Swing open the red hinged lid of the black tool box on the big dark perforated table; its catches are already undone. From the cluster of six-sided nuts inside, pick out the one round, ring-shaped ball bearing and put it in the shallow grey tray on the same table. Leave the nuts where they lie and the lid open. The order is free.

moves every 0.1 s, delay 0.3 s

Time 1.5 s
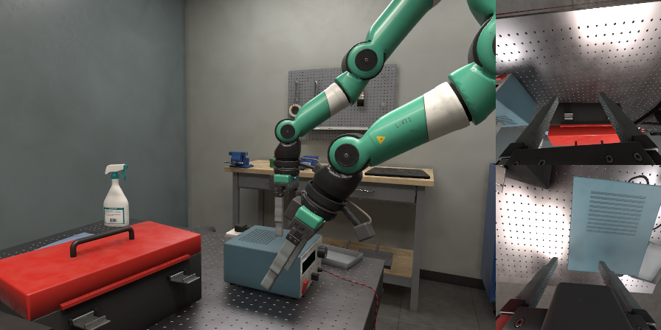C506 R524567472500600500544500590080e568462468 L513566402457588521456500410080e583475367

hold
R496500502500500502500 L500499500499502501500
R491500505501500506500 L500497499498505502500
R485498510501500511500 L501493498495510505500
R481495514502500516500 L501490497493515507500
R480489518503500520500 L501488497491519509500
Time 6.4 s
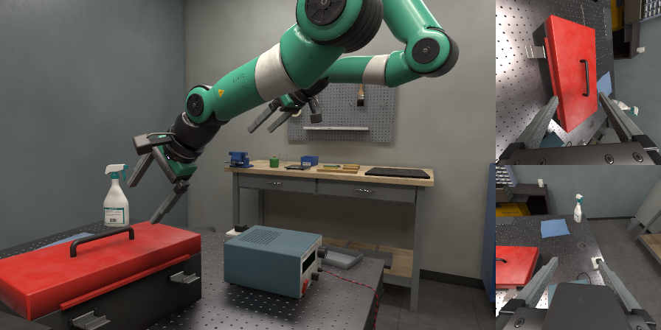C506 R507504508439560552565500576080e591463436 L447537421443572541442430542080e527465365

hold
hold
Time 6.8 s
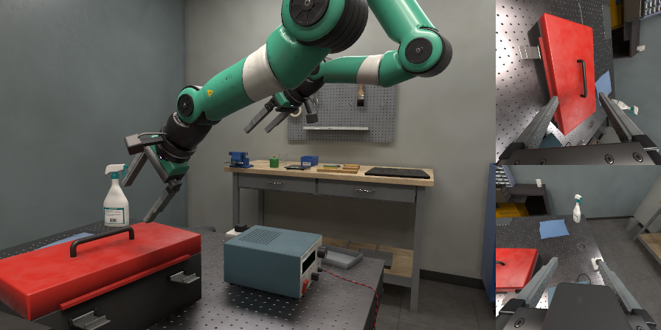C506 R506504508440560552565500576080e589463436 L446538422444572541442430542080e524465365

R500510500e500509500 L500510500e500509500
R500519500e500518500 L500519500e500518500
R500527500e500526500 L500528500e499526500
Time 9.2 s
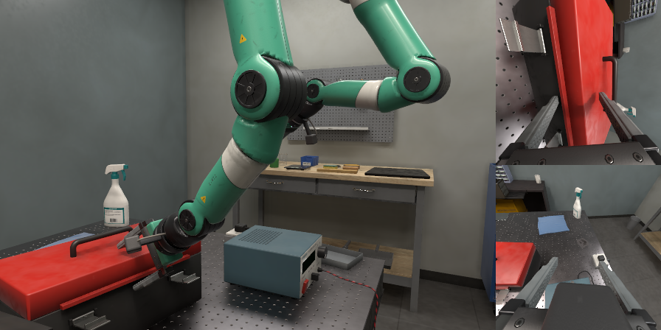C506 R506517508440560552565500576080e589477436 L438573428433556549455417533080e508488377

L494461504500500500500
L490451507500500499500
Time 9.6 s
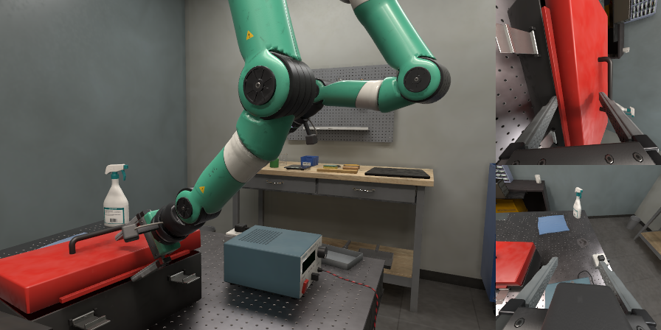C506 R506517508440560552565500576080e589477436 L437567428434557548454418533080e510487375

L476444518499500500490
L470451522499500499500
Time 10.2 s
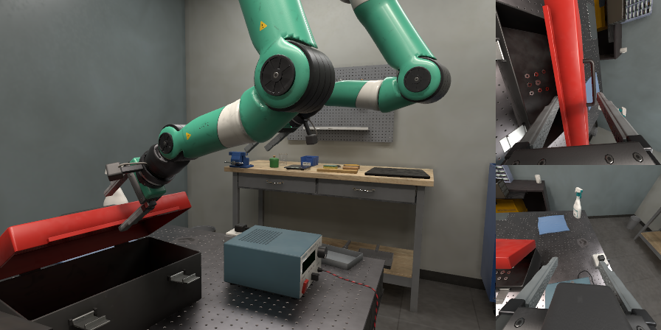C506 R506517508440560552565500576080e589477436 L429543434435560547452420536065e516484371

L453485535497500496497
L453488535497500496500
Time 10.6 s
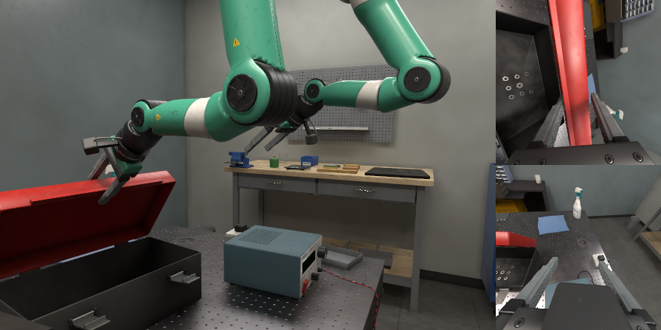C506 R506517508440560552565500576080e589477436 L415535445437563546449422537046e505489379

L456494533497500496496
L459498530
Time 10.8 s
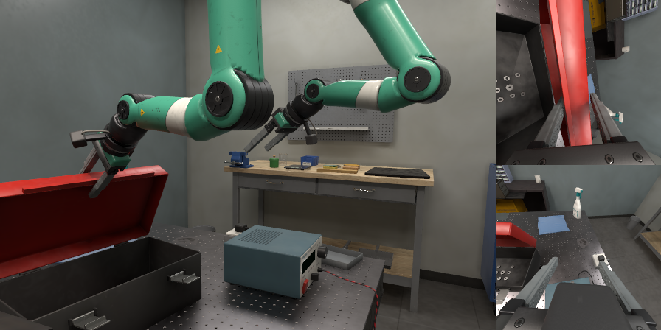C506 R506517508440560552565500576080e589477436 L408533450439565545448424538042e497490385

L463502527498500497495
L469504523498500497497
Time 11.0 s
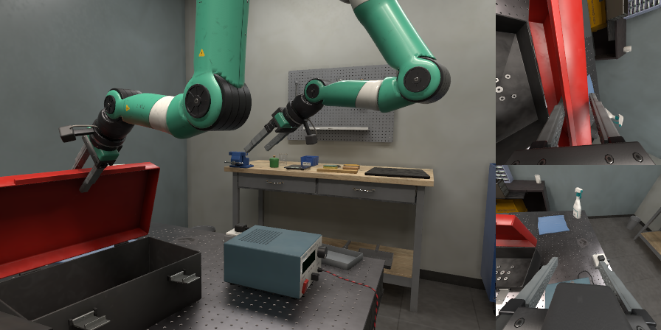C506 R506517508440560552565500576080e589477436 L400532455440567544446426540040e489491391

L474506519498500497497
L479506516
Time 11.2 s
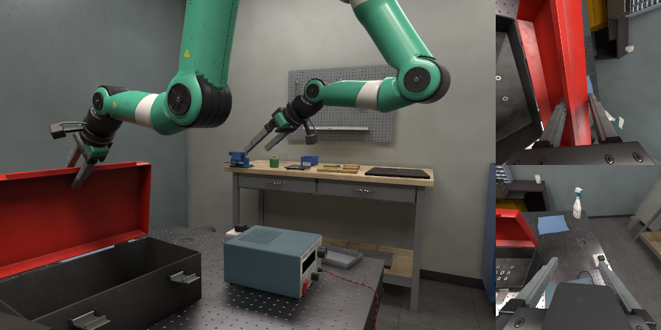C506 R506517508440560552565500576080e589477436 L393532460441569543445427540036e481490397

L483507513
L487505510499500499500
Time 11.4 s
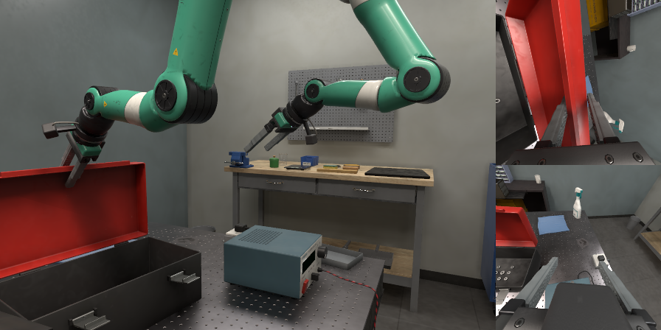C506 R506517508440560552565500576080e589477436 L388533464443570542443429541035e474488401

L491503507
L499497501500500501500
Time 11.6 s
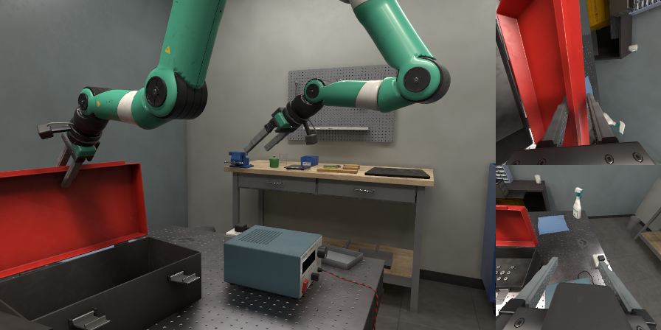C506 R506517508440560552565500576080e589477436 L385533467443571542443430542032e470486405

L506490495502500504507
L517480488505500507500
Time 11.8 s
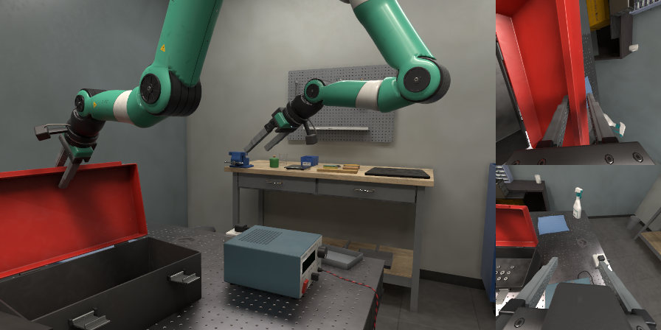C506 R506517508440560552565500576080e589477436 L382534469444571541442430542032e466484407

L526475481507500510508
L536486473
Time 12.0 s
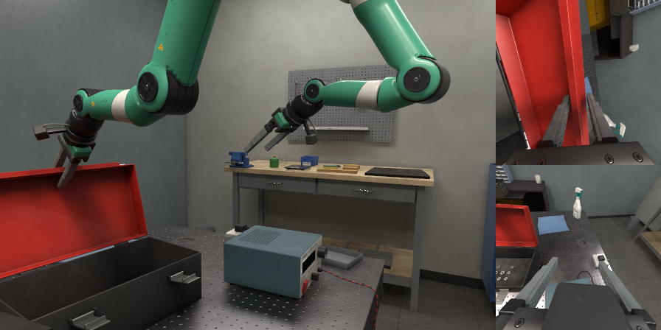C506 R506517508440560552565500576080e589477436 L382534469443571541443430542032e466484408

L544504467503500504500
L550522463500500499500
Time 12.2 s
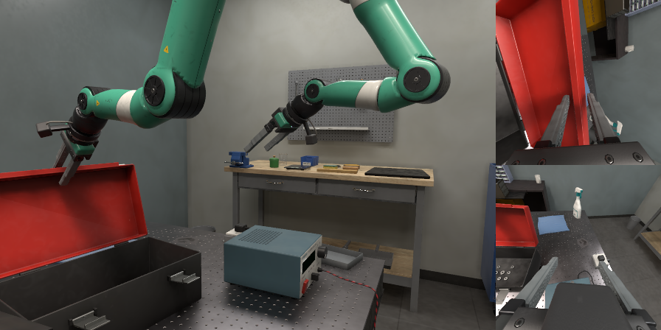C506 R506517508440560552565500576080e589477436 L385531467441568543445427540040e469486405

L552532461498500497500
L553537461497500495500
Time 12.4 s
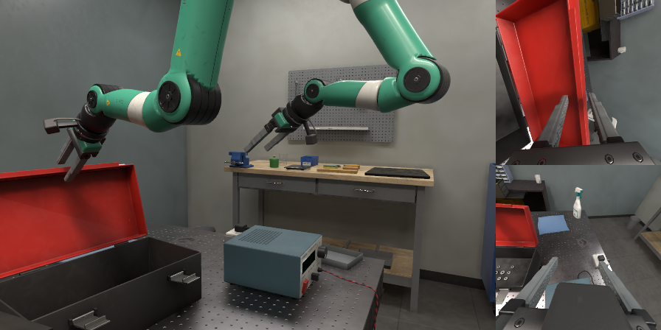C506 R506517508440560552565500576080e589477436 L390528463438564545449423538040e476488400

L553538461496500495500
L552538462496500495500
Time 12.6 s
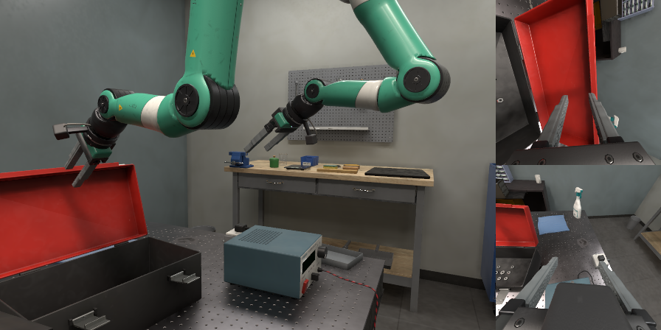C506 R506517508440560552565500576080e589477436 L398532457438564545448423538040e484490394

L548535465496500495500
L540529471
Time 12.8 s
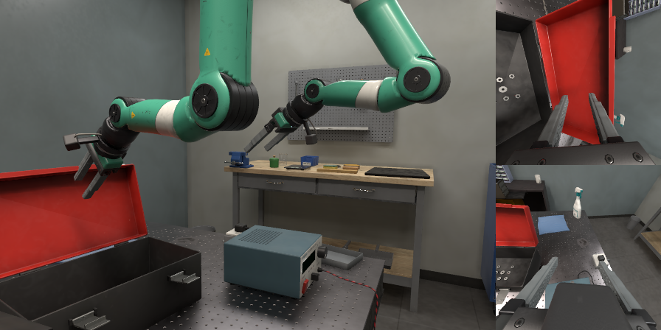C506 R506517508440560552565500576080e589477436 L407538451439566544446425539040e491491389

L529521479498500497500
L518513487
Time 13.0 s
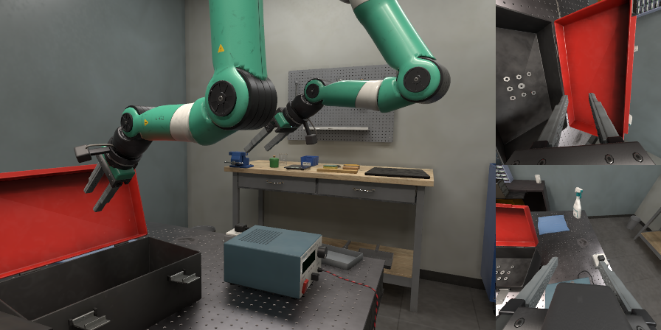C506 R506517508440560552565500576080e589477436 L415544445441569542444428541040e498490384

hold
L503503498
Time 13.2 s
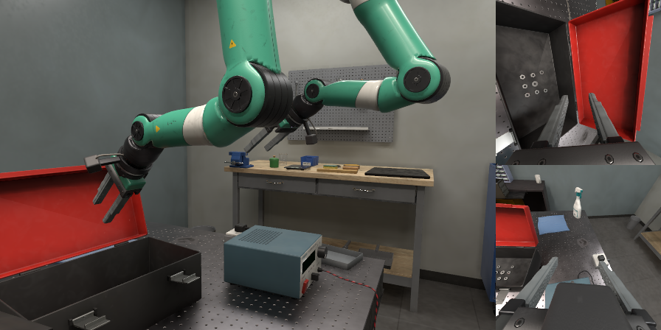C506 R506517508440560552565500576080e589477436 L421548440443571541443429542040e503489380

hold
hold
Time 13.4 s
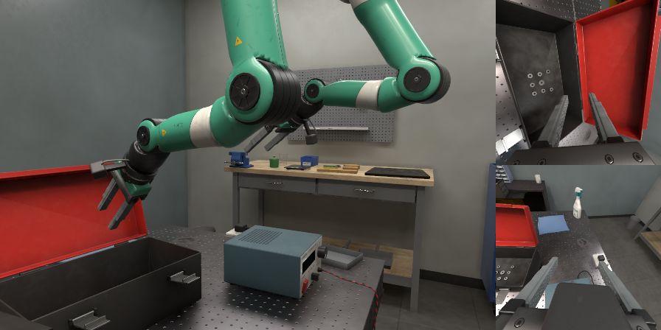C506 R506517508440560552565500576080e589477436 L424550438443572541442430542040e506488378

L500500500
R500502500 L500502500
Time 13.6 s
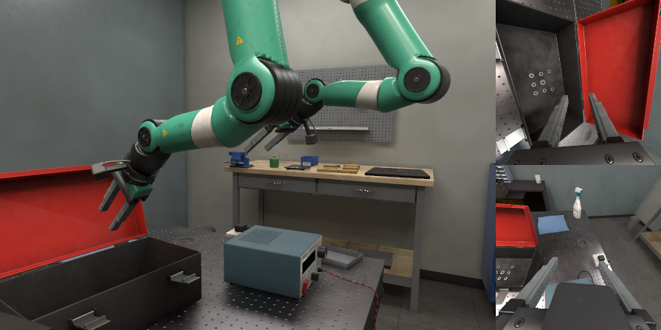C506 R506517508440560552565500576080e589477436 L425551438444572541442430542040e506488378

R500508500e500508500 L500508500e500508500
R500517500e500517500 L500517500e500517500
R500527500e500525500 L500526500e500525501
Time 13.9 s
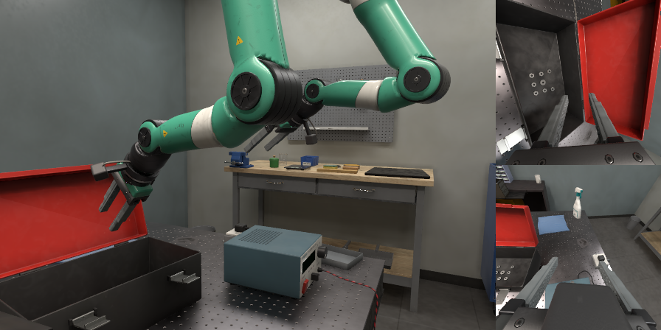C506 R506517508440560552565500576080e589477436 L425551438444572541442430542040e506488378

R500534500e500528500 L500533500e499528501
R500533500e500528500 L500532500e499528501
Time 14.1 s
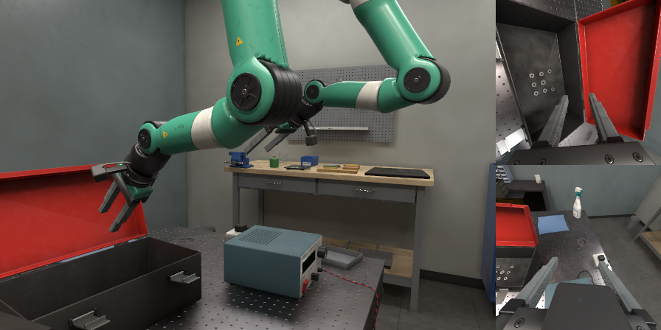C506 R506519508440560552565500576080e589477436 L425552438444572541442430542040e506488378

R500531500e500528500 L500531500e500528501
R500528500e500528500 L500528500e500528500
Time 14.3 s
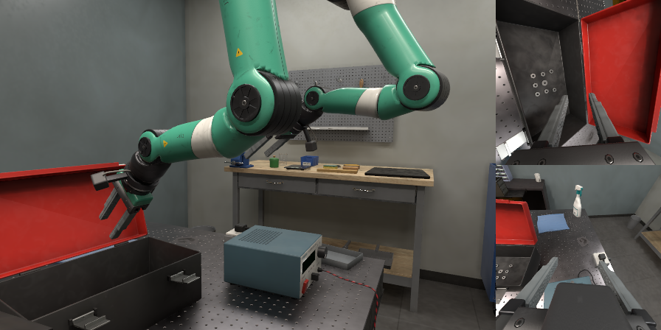C506 R506523508440560552565500576080e589481436 L425556438444572541442430542040e506492378

R500527500e500528500 L500528500e500528500
R500525500e500528500 L500525500e501528500
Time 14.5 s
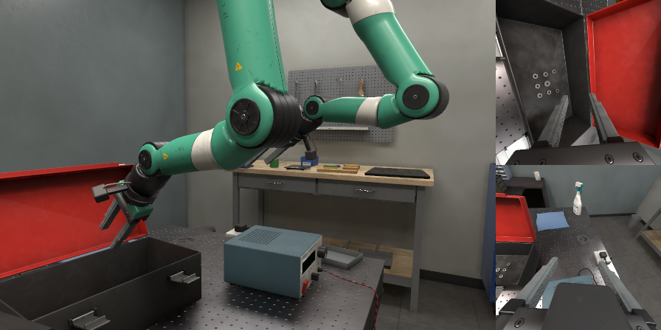C506 R506529508440560552565500576080e589485436 L425562438444572541442430542040e506496378

R500518500e500525500 L500519500e502525499
L500510500
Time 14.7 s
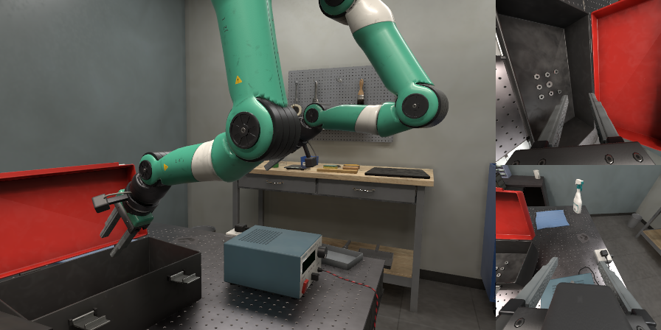C506 R506533508440560552565500576080e589490436 L425566438444572541442430542040e506501378

hold
hold
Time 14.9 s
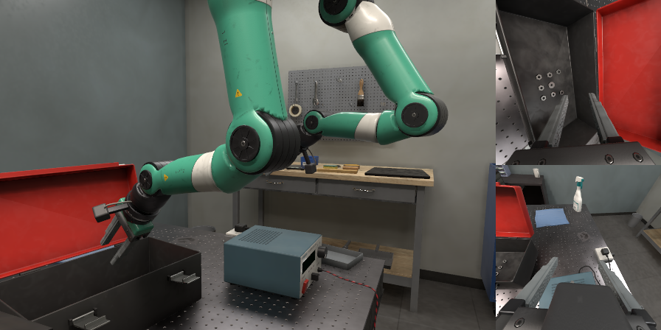C506 R506537508440560552565500576080e589494436 L425570438444572541442430542040e506505378

hold
L499504501497503500500
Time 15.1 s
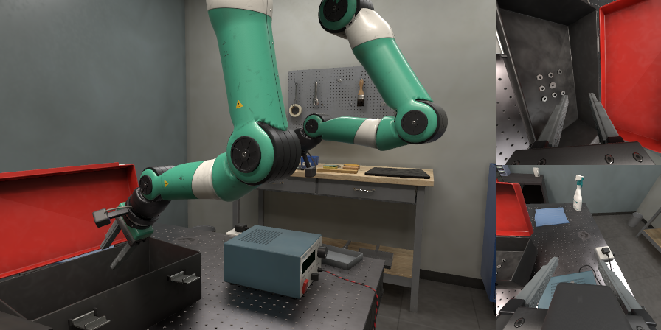C506 R506538508440560552565500576080e589498436 L425572438444572541442430542040e506509378

L498508502493505501497
L496513503488508501500
L495517503484510502500
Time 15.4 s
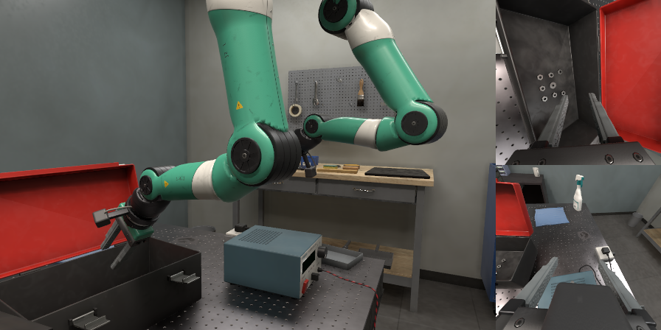C506 R506539508440560552565500576080e589498436 L425572438444572541442430542040e506509378

L494519504481512502500
L493520504479513503500
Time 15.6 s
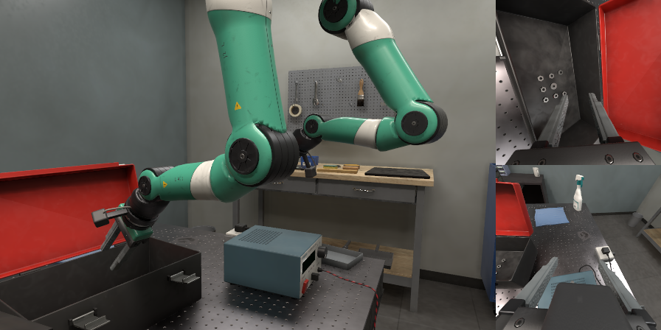C506 R506539508440560552565500576080e589498436 L424573438445573540444432547040e506510378

L493521504479514503500
L493522504478514502497
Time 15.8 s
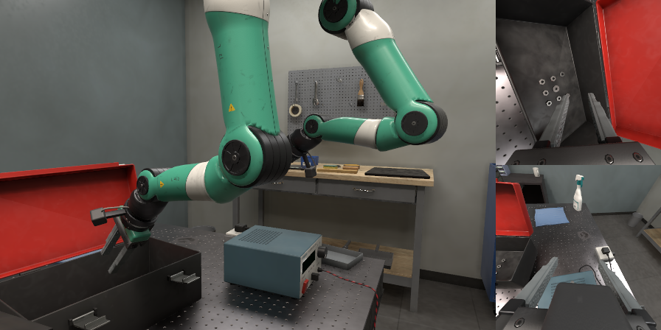C506 R506539508440560552565500576080e589498436 L423577439446577535448437558037e502511381

L494523503478513502500
L495524503478513502500
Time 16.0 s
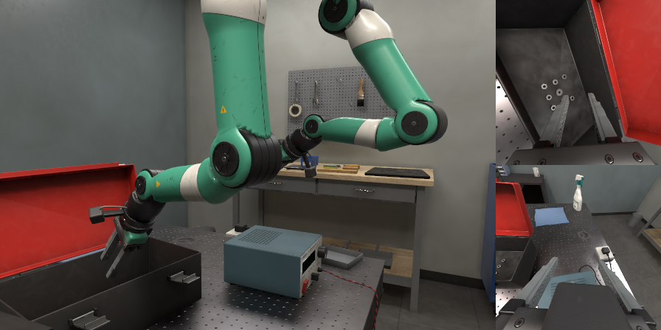C506 R506539508440560552565500576080e589498436 L422579439447579531452442566037e500511382

L497526502478513501500
L499527500478512501500
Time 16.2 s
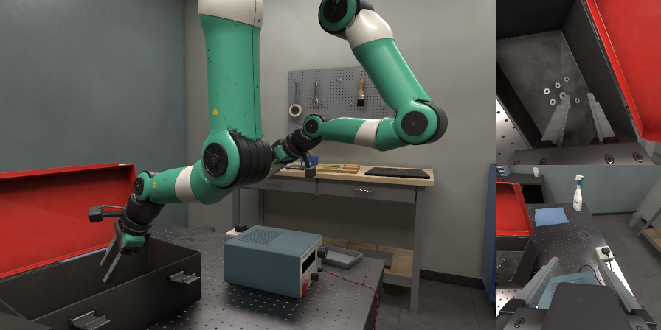C506 R506539508440560552565500576080e589498436 L421583440449582526459450576034e496511384

L501528500479512501500
L502527499480510500500
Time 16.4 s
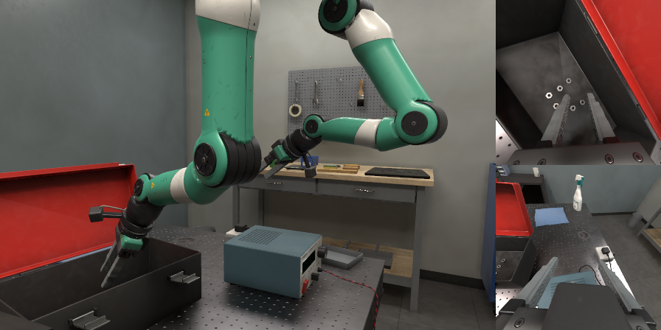C506 R506539508440560552565500576080e589498436 L420586440449584519465459584034e493512388

L502522499484508500500
L501516499487506500500
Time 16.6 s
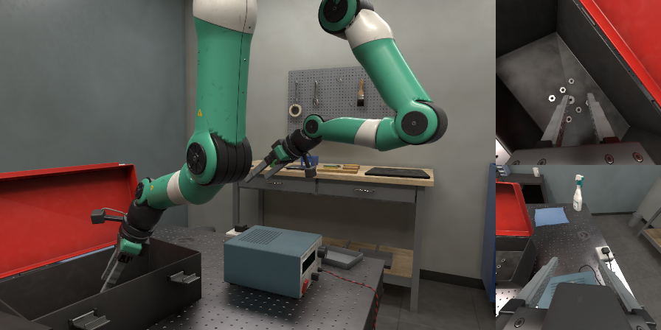C506 R506539508440560552565500576080e589498436 L420591441450586512471470591034e489512391

hold
L501505499496502500500
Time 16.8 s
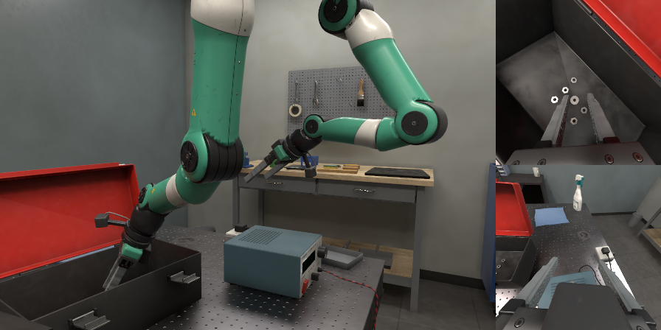C506 R506539508440560552565500576080e589498436 L421595440450587506476480595034e486511395

L500502500
hold
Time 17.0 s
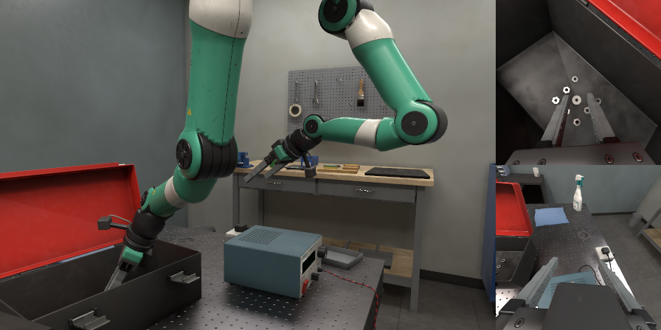C506 R506539508440560552565500576080e589498436 L421598440450587501480487597034e483511400

hold
hold
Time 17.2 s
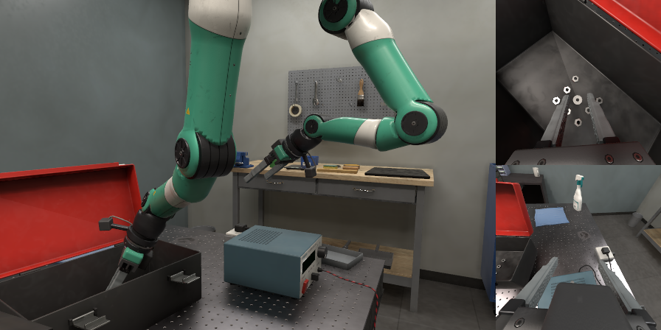C506 R506539508440560552565500576080e589498436 L421598440450587500480488597034e483511400

L500504500498500498500
L500507500497500495500
L500511500495500492500
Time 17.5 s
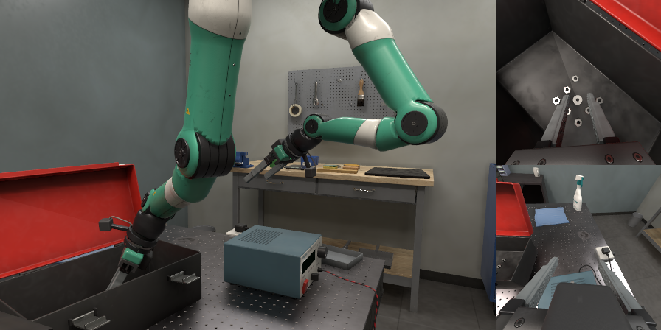C506 R506539508440560552565500576080e589498436 L421598440450587500481489597034e482511400

L500513500494500491500
L500515500494500492500
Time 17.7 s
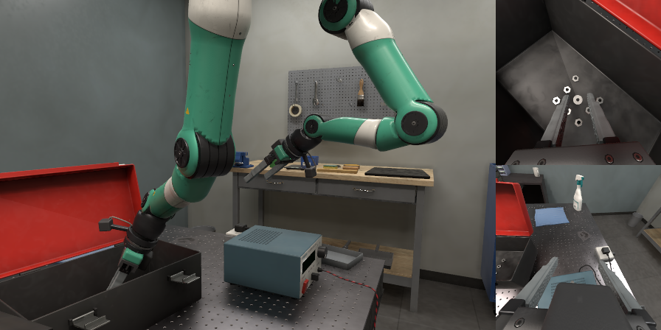C506 R506539508440560552565500576080e589498436 L421599440451587500481490598034e482510401

L500515501495500493500
L500514501
